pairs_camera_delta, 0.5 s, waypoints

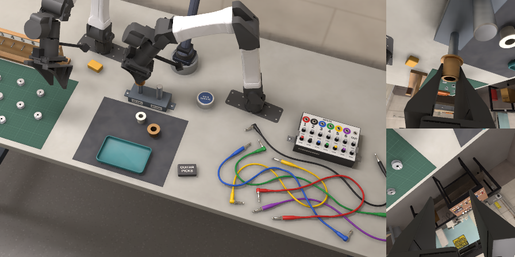R -420 -140 1726, -12 96 24, 80 24 -54, 58. L -179 -168 1859, -53 45 72, -6 83 -56, 24. Camera 1562, 6 -56 -83

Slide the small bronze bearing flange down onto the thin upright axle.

R: position x=+0 y=+0 z=+0 rotation rx=-0.1 ry=+0.1 rz=-0.1 | L: position x=-1 y=+12 z=+18 rotation rx=+0.0 ry=-0.3 rz=+0.1 grip=-10
